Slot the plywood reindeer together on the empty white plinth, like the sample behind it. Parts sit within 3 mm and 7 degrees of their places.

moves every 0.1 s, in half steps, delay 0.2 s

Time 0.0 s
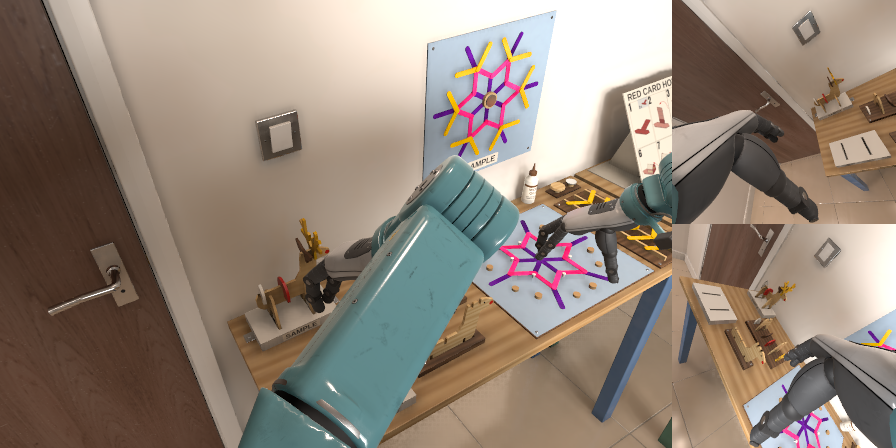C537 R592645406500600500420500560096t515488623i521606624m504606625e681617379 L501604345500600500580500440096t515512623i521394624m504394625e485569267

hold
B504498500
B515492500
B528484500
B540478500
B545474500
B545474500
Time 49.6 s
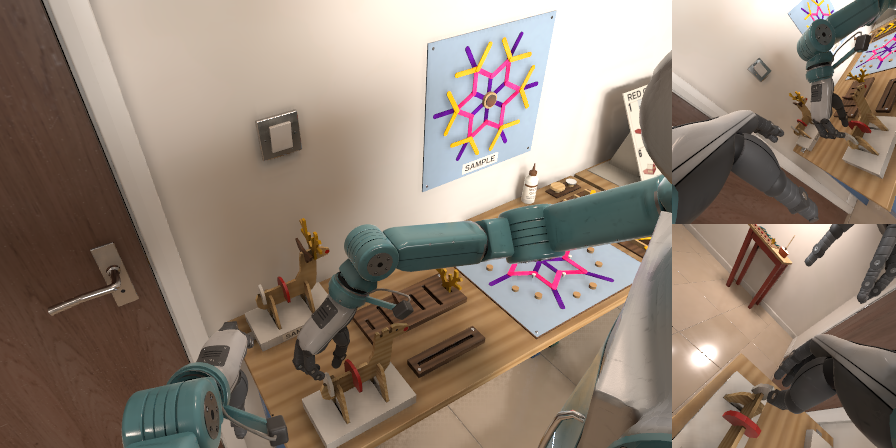C537 R484667379500600504413502452017t515531625i521562625m504562626e572629411 L459637348498597526506526404096t515512623i521394624m504394625e473590242

R548518584506500504500
R550528588506500504500
R550532590506502504500
R550534590
R550534592506500504500
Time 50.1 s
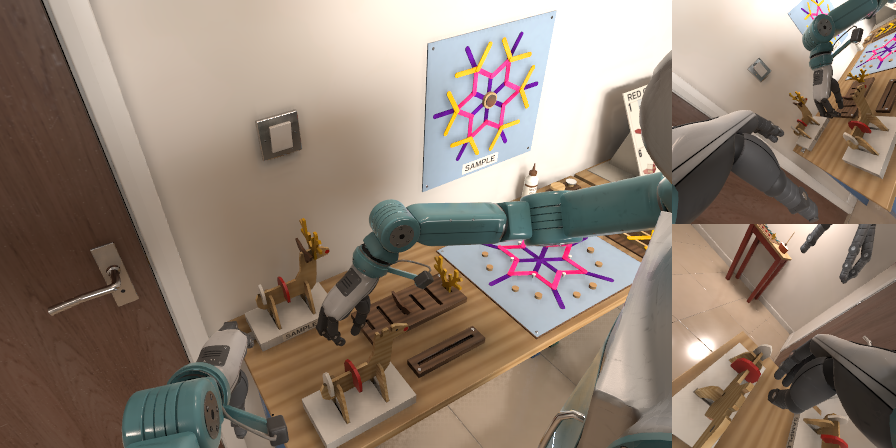C537 R494669396498600508412502452016t515531624i521562625m504562626e584630419 L459637348498597526506526404096t515512623i521394624m504394625e473590242

R552534592508500505500
R552534590506500504500
R550534590506500504500
R550536590506500502500
R550540588506500502500
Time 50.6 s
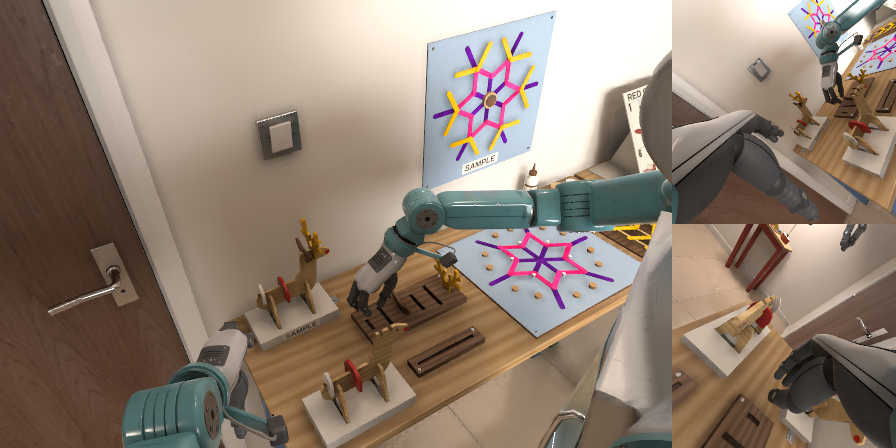C537 R507677420494599513412501452016t515531624i521562625m504562626e601629426 L459637348498597526506526404096t515512623i521394624m504394625e473590242

R543546579506502502500
R536552565504502502500
R523554542504500502500
R513552521
R504544506
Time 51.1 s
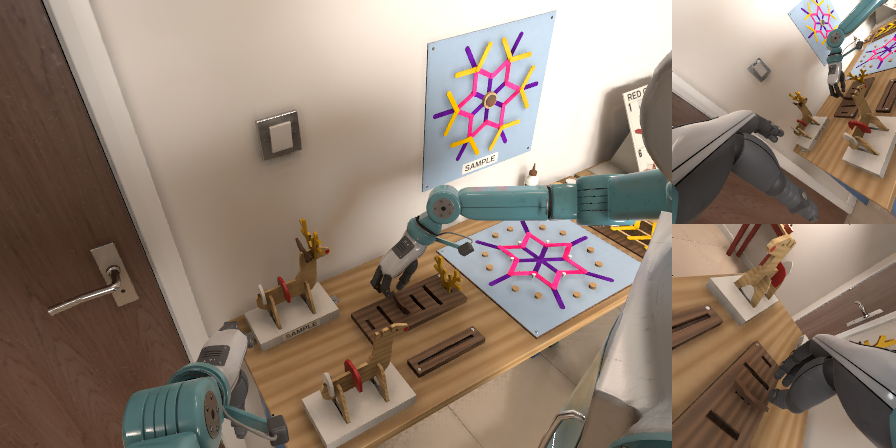C537 R519690443491598517412500453016t515531624i521562625m504562626e610629427 L459637348498597526506526404096t515512623i521394624m504394625e473590242

R500534500
R500524500
R500512498
hold
hold
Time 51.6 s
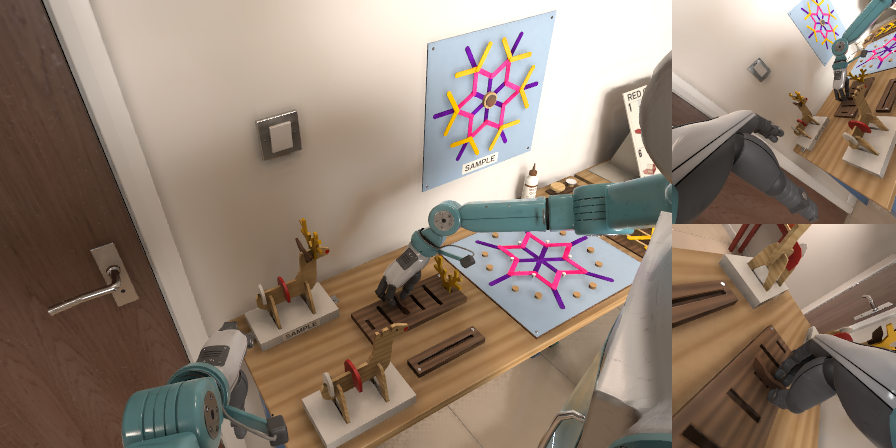C537 R520700445490598518412500453016t515531624i521562625m504562626e608632425 L459637348498597526506526404096t515512623i521394624m504394625e473590242

hold
Rt500505500i500495500m500494500
hold
Ri500494500m500494500
Rt500504500i500494500m501494500
Rt500504500i500494500m500494500
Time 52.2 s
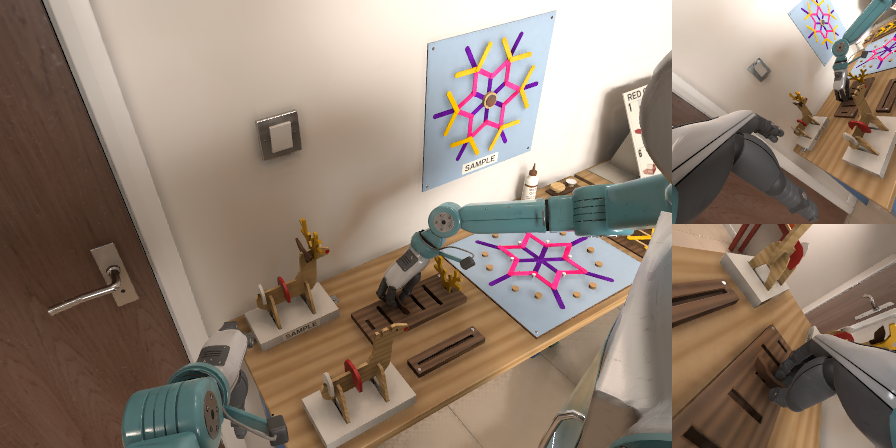C537 R520700444490598518412500453009t515534624i521559626m504558626e608632425 L459637348498597526506526404096t515512623i521394624m504394625e473590242

Rt500501500m500497500
Rt500504498i499497498m500499498
Rt501509496i499496497m501498497
R500494502t501511496i499496497
R500482500i500494498m500497499
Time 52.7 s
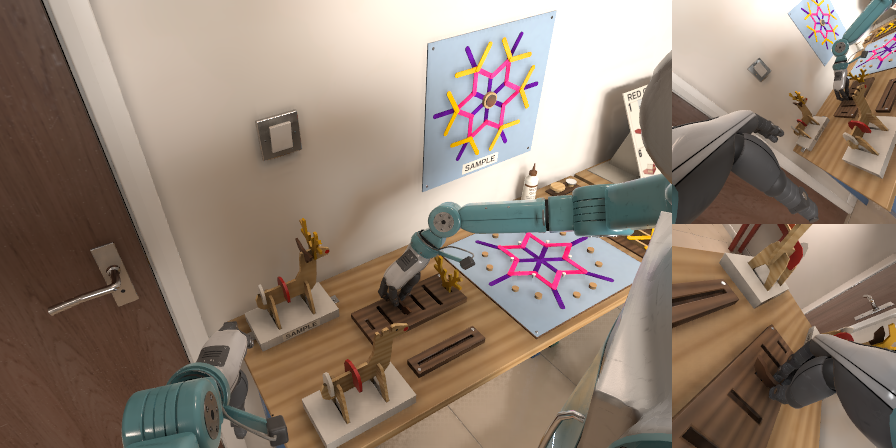C537 R520699444490598518412500453003t515536625i522554626m504554626e608632425 L459637348498597526506526404096t515512623i521394624m504394625e473590242

R498464498t501508498
R498446494m500496499e517476519
R495430486
R490418469
R485416451498500502500
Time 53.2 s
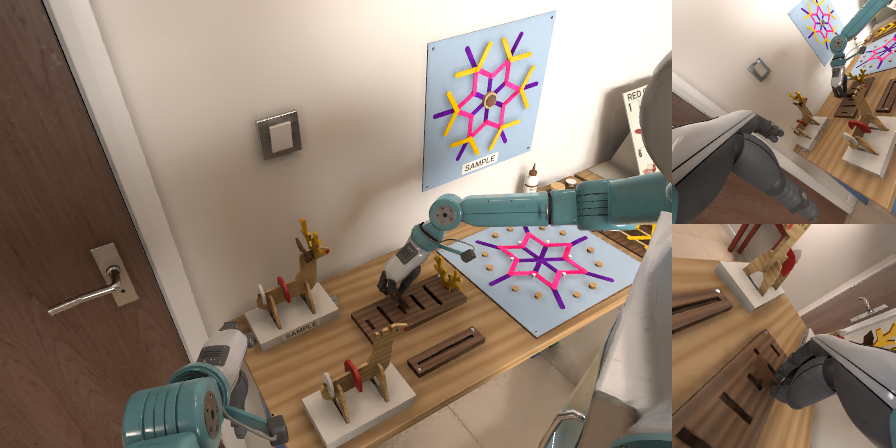C537 R520693444490598519412500453002t515537624i522554626m504554626e610629427 L459637348498597526506526404096t515512623i521394624m504394625e473590242

R482418439
R479426430
R477432426
R476436420
R476440418
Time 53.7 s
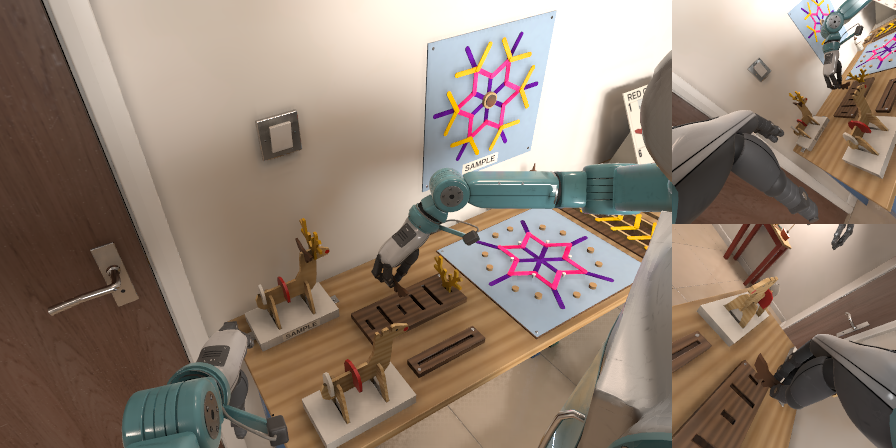C537 R516672431489598518412499453002t516537624i522554626m504554626e612624431 L459637348498597526506526404096t515512623i521394624m504394625e473590242

R474444416498498502500
R474446416
R476452420
R479462426
R482478441
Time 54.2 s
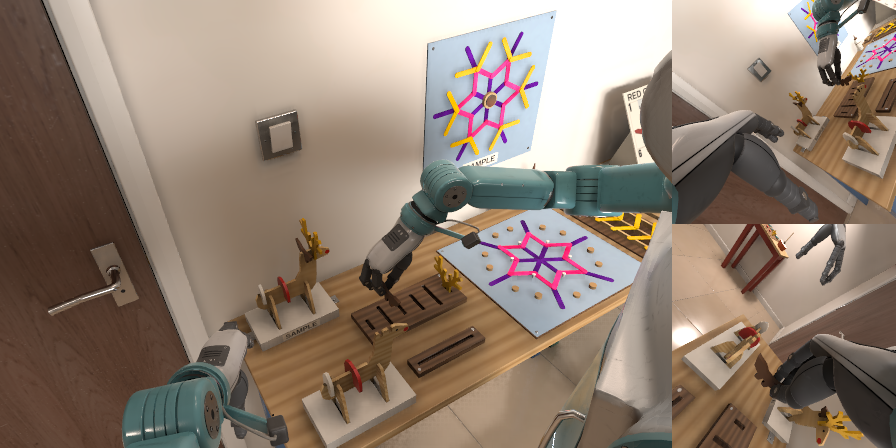C537 R510656409489598517412498452002t516537624i522554626m504554626e603624430 L459637348498597526506526404096t515512623i521394624m504394625e473590242

R485496453
R490510469
R495520484
R498522496
R500512500
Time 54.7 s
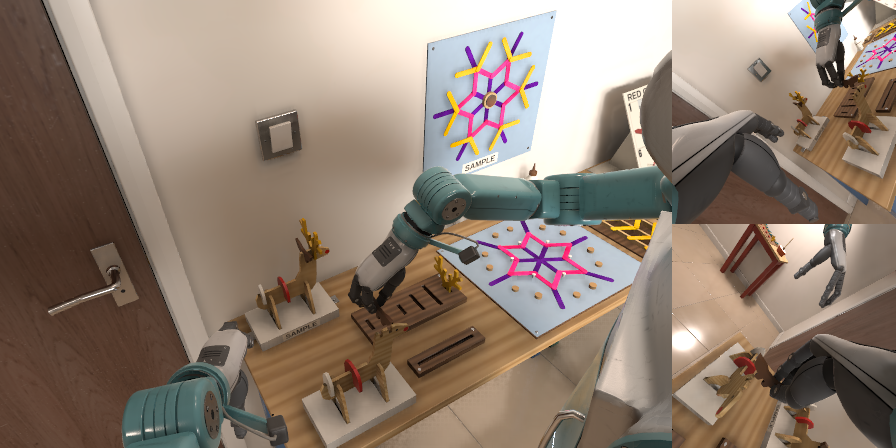C537 R505652395489598517412498452002t516537624i522554626m504554626e594626426 L459637348498597526506526404096t515512623i521394624m504394625e473590242

hold
hold
R500502500500496502500
R498506498500492502500
R500508500
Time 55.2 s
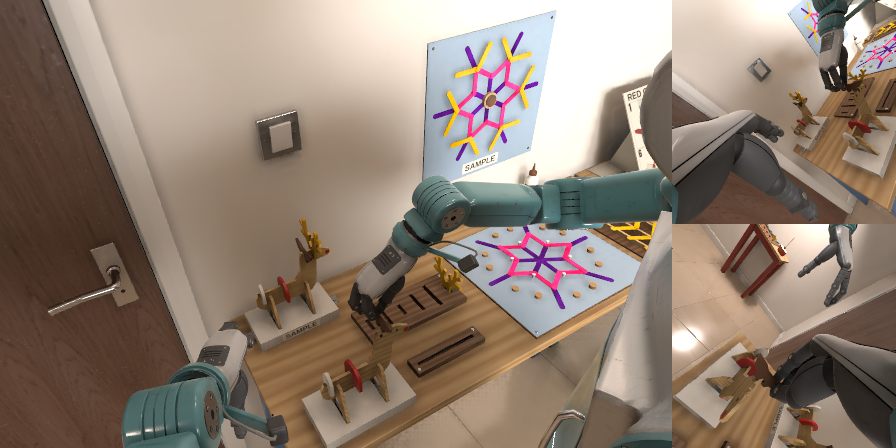C537 R505654394488598517412498452002t516537624i522554626m504554626e594627425 L459637348498597526506526404096t515512623i521394624m504394625e473590242

R500508500
R500510500
R500512500
R500512500
R500512500
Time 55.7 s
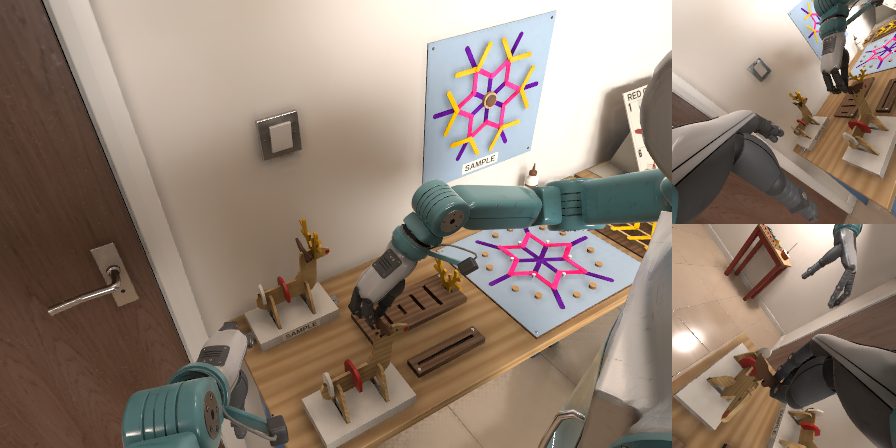C537 R505657394487598517414497449002t516537624i522554626m504554626e595628425 L459637348498597526506526404096t515512623i521394624m504394625e473590242

R500516500
R500520500
R500520500
R500516500
R500510500
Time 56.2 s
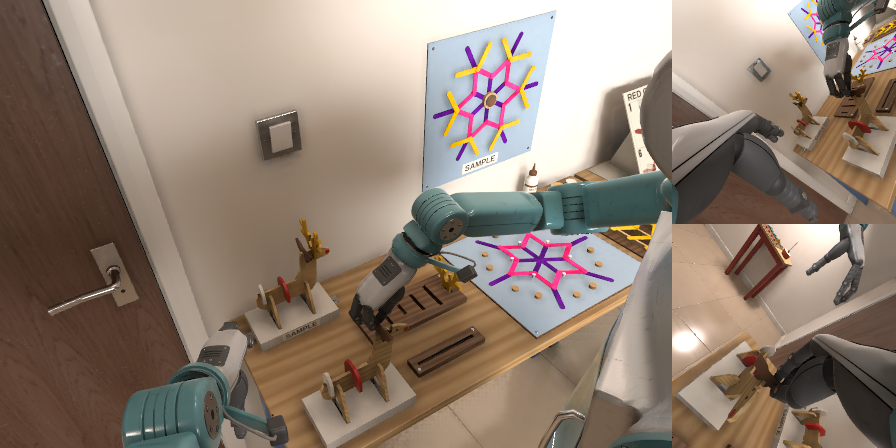C537 R505661394487598517414497449002t516537624i522554626m504554626e596630424 L459637348498597526506526404096t515512623i521394624m504394625e473590242

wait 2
R500500500
hold
Rt501504499i499497499m500498499
Rt499500500i500499500m500499500
Rt500499500i500501500m500501500
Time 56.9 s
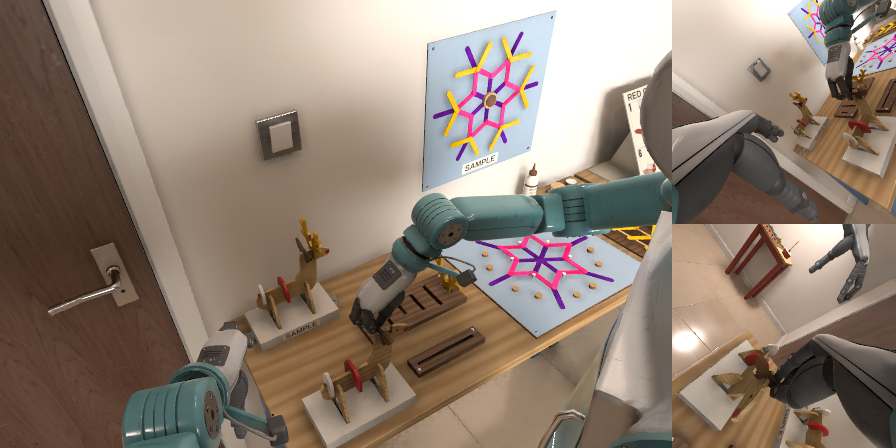C537 R505662394487598517414497449002t516537624i522554626m504554626e597630424 L459637348498597526506526404096t515512623i521394624m504394625e473590242

Rt500498500i500502500m500502500
Rt500498500i500503500m500503500
Rt500497500i500503500m500503500
Rt500496500i500506500m500507500
Rt500497500
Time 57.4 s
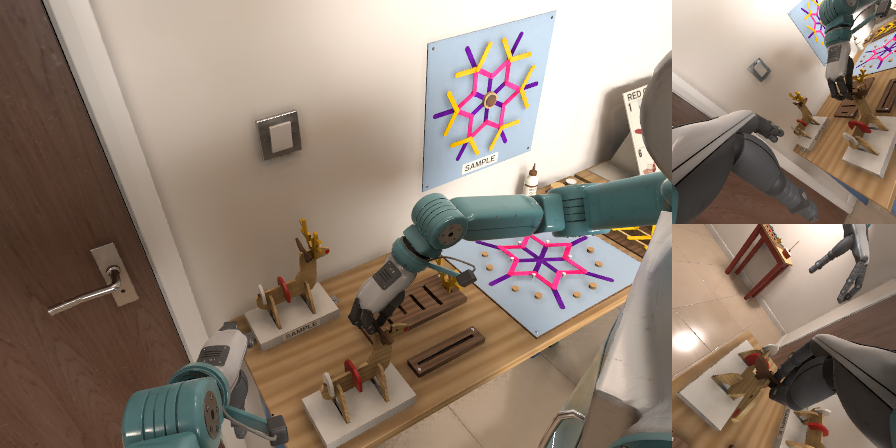C537 R505663394487598517414497449008t515534624i522557626m504557626e597630424 L459637348498597526506526404096t515512623i521394624m504394625e473590242

hold
hold
R500492500
R500478500
R500468502
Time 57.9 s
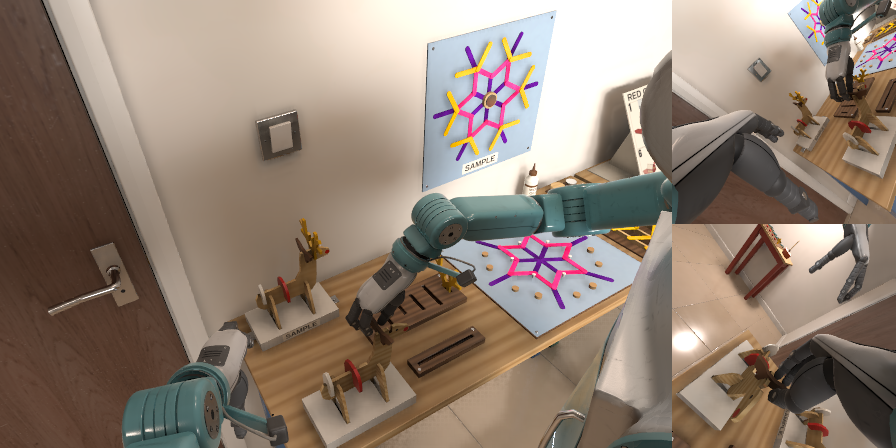C537 R505662394487598517414497449016t515531624i522562626m504563626e597630424 L459637348498597526506526404096t515512623i521394624m504394625e473590242

R502464504
R511470517
R524480536498500500500
R536494557496500498500
R547506575494500496500
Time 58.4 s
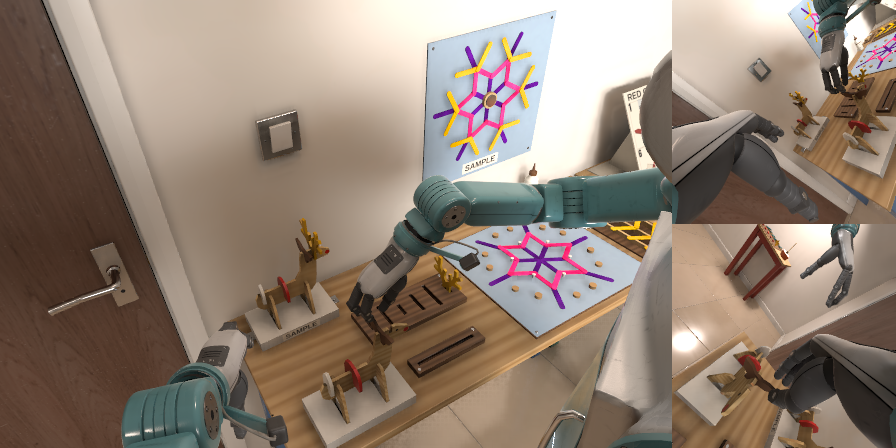C537 R506655396487598517414497449016t515531624i522562626m504563626e596627426 L459637348498597526506526404096t515512623i521394624m504394625e473590242

R554514586494502496500
R558516590494502496500
R558516590494502496500
R556518590492502493500
R556518590492502493500
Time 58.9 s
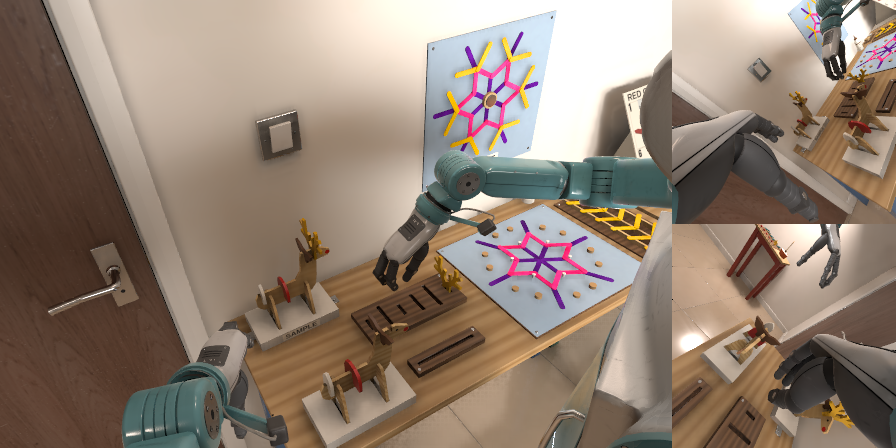C537 R521657419491599511413498450016t515531624i522562626m504563626e615621433 L459637348498597526506526404096t515512623i521394624m504394625e473590242

R556518590494502494500
R556522590494502496500
R556528588494502496500
R554534586494502496500
R552544582494502494500
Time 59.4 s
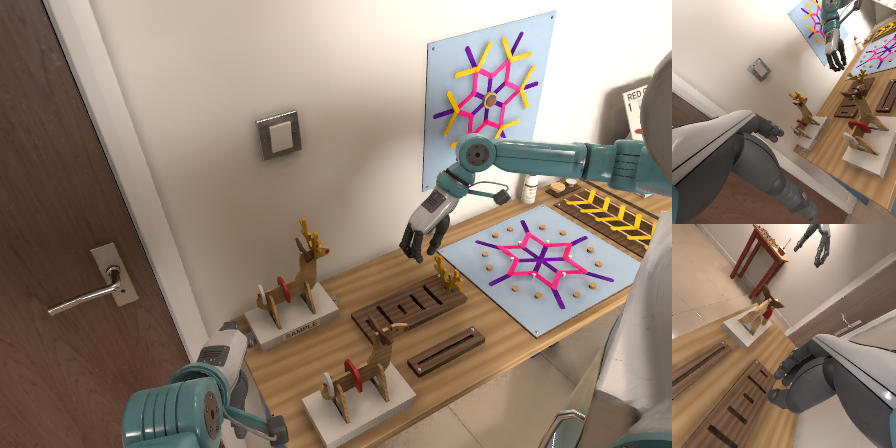C537 R534662441495600506413498452016t515531624i522562626m504563626e624616435 L459637348498597526506526404096t515512623i521394624m504394625e473590242

R547556572494502494500
R536566557496500496500
R523574538498500498500
R511580519498500498500
R504574506
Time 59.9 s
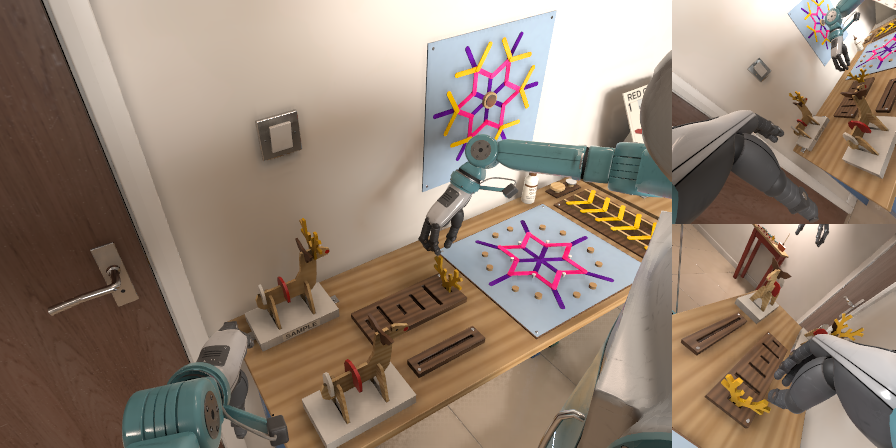C537 R546676459499600500412499452016t515531624i522562626m504563626e625617434 L459637348498597526506526404096t515512623i521394624m504394625e473590242

R500562502
R500548500
R500536500
R500522500
hold
